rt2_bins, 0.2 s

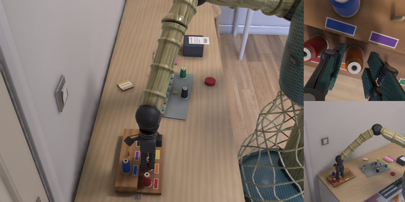R 831 98 67, 0 -1 -100, -36 -93 0, 39. Base. Camera 1066 863 1080, -23 -71 -67, -95 31 0

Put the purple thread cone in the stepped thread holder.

0 127 126 143 128 128 128 165 128 128 128
